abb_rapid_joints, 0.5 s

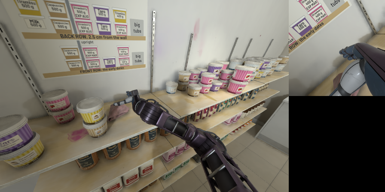R joints 64 31 -50 120 19 -68 132, 573 9 1454, 49 85 -20, 87 -50 0, 81, tips 13 -20 98, 17 99 100, 3 99 100, -10 99 97, -24 96 79. Torso joints 938. Base. Head -11 28. Camera 146 -22 1687, 87 -17 -47, -19 -98 0
MoveAbsJ [63.8,30.9,-49.7,120.3,19.4,-68.3,131.6], vmax, fine, tool0;
g_MoveTo 80.6;
Set_thumb [12.6,-19.5,98.3];
Set_index [17.4,98.6,99.8];
Set_middle [3.0,98.7,100.3];
Set_ring [-10.3,99.3,96.7];
Set_little [-23.8,96.3,79.5];
Set_torso [938.0];
Set_base [0.0,0.0,0.0];
Set_head [-11.0,28.0];

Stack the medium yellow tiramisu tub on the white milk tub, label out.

MoveAbsJ [63.6,31.3,-49.6,118.8,19.9,-66.7,131.2], vmax, fine, tool0;
Set_thumb [12.5,-19.7,98.2];
Set_index [17.4,100.3,98.5];
Set_middle [3.0,99.0,100.6];
Set_ring [-10.3,99.4,96.7];
Set_little [-23.3,95.8,79.3];
Set_base [-92.3,40.3,-0.1];
Set_head [-10.8,27.9];
